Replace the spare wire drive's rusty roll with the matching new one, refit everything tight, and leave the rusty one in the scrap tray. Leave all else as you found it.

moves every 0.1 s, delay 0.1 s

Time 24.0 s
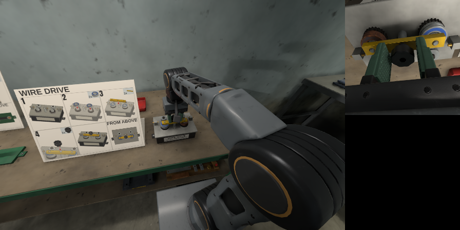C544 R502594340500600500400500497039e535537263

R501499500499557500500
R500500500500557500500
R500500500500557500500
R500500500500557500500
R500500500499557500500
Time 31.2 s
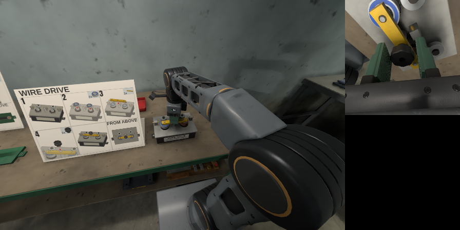C544 R502594340500600500532500595039e535537263

R500500500500533500500
R500500500
hold
R500500500500500500500
hold
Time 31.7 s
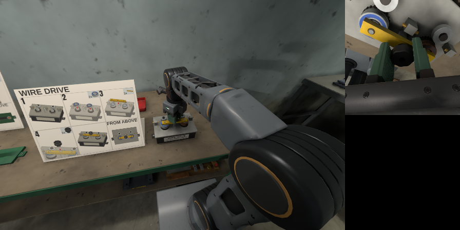C544 R502594340500600500558500581029e535537262

R501500501500496500500
R500499501500476500500
R500499501500455500500
R500499501500445500500
R500499501501443500500
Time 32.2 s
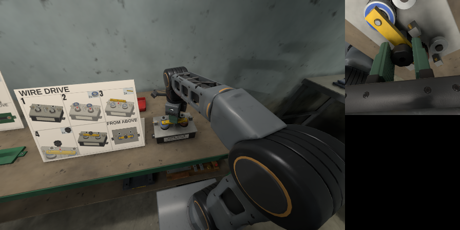C544 R502594340500600500507500600029e535537263

R500499501501442500500
R500499500501442500500
R500498500501442501500
R500498500501443501500
R501498500501444501500
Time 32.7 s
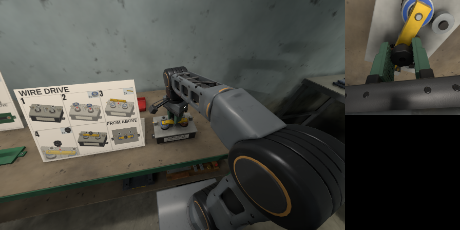C544 R502594340500600499410501544029e535537263

R501498500501443501500
R501498500501443501500
R501498500501444501500
R501498500501444501500
R501497500501443501500
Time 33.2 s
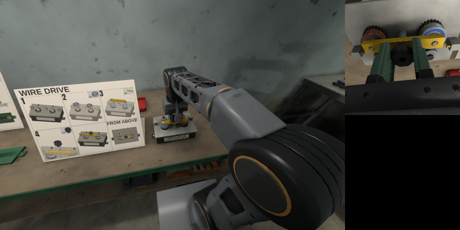C544 R502594340501600499413500452029e535537263

R501497500501443501500
R501497500501443501500
R501497500501443501500
R501497500500443501500
R501497500500443501500
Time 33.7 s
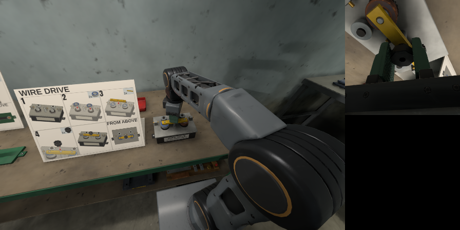C544 R502594340501600500501500400029e535537263

R501496500500443501500
R501496501500443501500
R501496501500448501500
R501497500500467501500
hold
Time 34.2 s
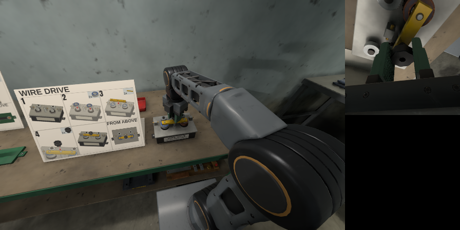C544 R502593340500600500580500440029e535537263

R501500500500498500500
hold
hold
R500492500
R500483500500502500500
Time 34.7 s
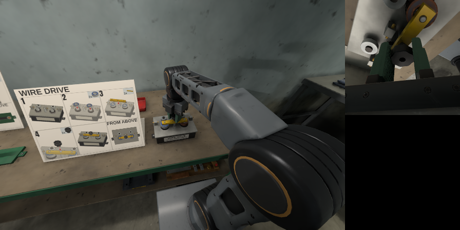C544 R502592340500600499581500442029e535537262

R499479497500510500500
R497482494500520500500
R494489490500534500500
R492496487499547500500
R491500485499552500500
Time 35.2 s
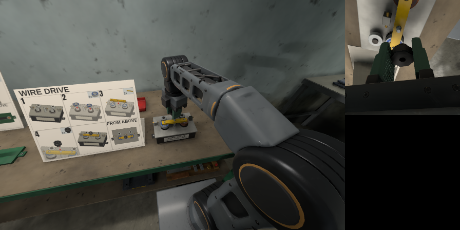C544 R499584336500600500544500410029e537537260

R491500485499553500500
R491500485499553500500
R491500485499553500500
R492500485499553500500
R492499485499554500500
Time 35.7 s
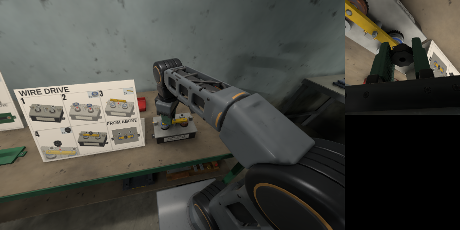C544 R495584328500600500448500415029e540537256

R491500486499553500500
R491500485500554500500
R492500485500553500500
R491499485499553500500
R491500485499554501500
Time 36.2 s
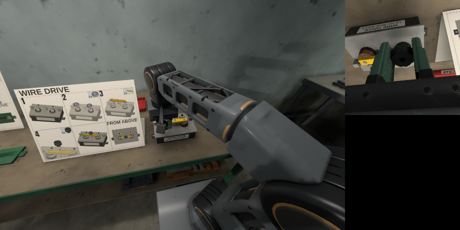C544 R490584320500600500400500498029e543538254

R491500485499554501500
R492500485499553500500
R491500486499553500500
R492504486500551500500
R492512487500548500500
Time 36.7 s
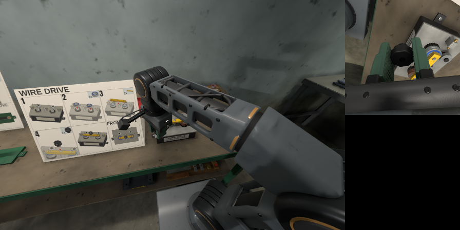C544 R485585312500600500444500583029e547538253

R494527490499536500500
R496541494499523500500
R498549498500510500500
R500550500500503500500
R500544500
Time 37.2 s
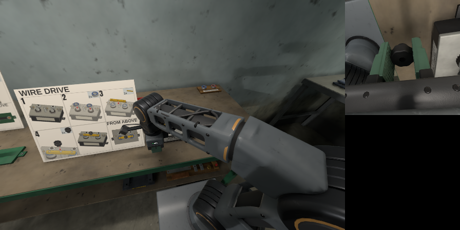C544 R483607309501600499479501598029e546538255

R500534500
R500524500
R500514500
hold
R500501500
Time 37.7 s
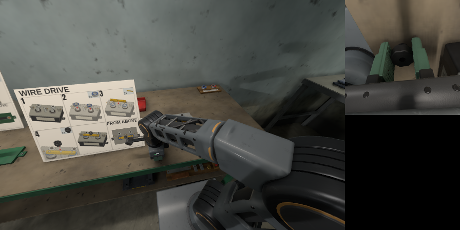C544 R483618308500600500479500598029e543537257

hold
hold
R500501500500500500515
hold
hold
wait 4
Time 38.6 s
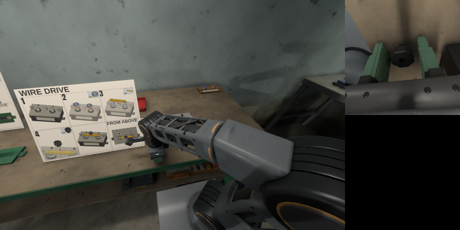C544 R483618308500600500479500598044e543537257

hold
R500494500
R501484500
R501470500
R500456500
R501449502
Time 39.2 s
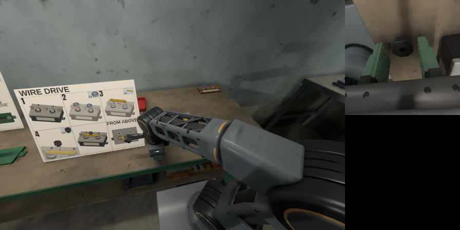C544 R484609308500600500479500598044e546538254

R504447506
R510455516
R517467530
R524481541500500500488
R527493547
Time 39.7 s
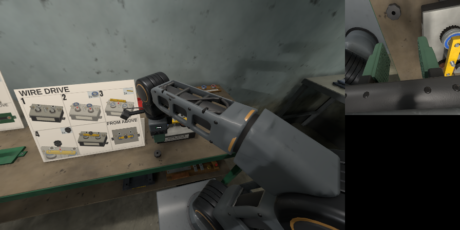C544 R489586318500600500479500598044e543538254

R527501547
R525506543
R519511532
R511518520
R505521509
